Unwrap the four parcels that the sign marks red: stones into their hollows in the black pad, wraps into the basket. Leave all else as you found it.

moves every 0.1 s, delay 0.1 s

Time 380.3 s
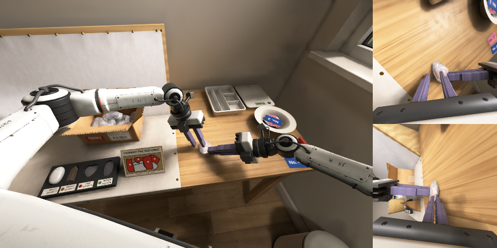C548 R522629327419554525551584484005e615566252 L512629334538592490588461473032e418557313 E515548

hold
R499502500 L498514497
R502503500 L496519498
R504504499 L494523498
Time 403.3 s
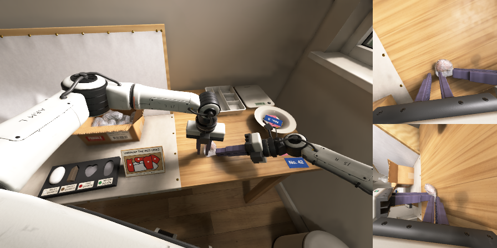C548 R531631326417552519550586488004e616568250 L516633327503600501599497486023e441551317 E515548

hold
hold
hold
hold
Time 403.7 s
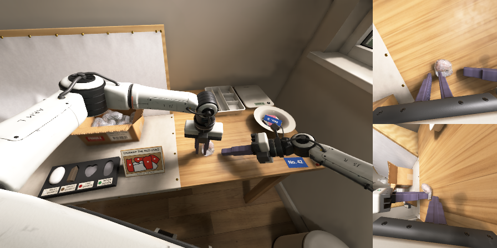C548 R536631326418553520551585488000e617567248 L514633328502600502599498487021e440551318 E515548

R500502501
hold
L500502502500500500500
hold
L501504501
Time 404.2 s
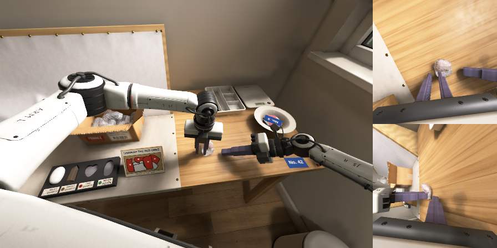C548 R536631326418553520552585487000e617567248 L514633328503600502599497487020e439550317 E515548

hold
hold
R500498501500500500530 L499500499499500501505
R500495501 L499495498499500501510
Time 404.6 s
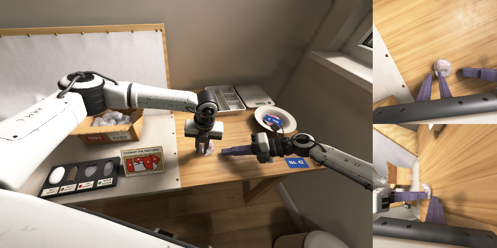C548 R536631326418553520552585487000e618567247 L514633328503600502599497487020e439550317 E515548

R499494501500499498500 L499491497500500500500
R498494501499498496500 L500486498500500498500
R497494501499498494500 L501481499498501493500
R497494501498497493500 L501478502497501488500
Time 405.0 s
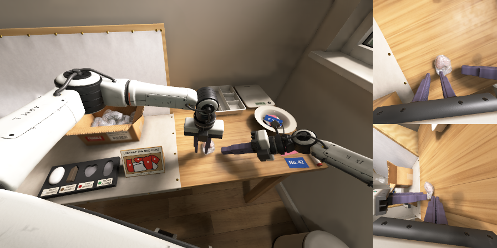C548 R536628326419556519554583488012e618564249 L514629327504600502599497487030e438548317 E515548

R497494502498497493500 L499482508497501485500
R498495502499497492500 L497490512496502483500
R498495502499497492500 L497497514496502484500
R497494502498497493500 L496500513497501487500
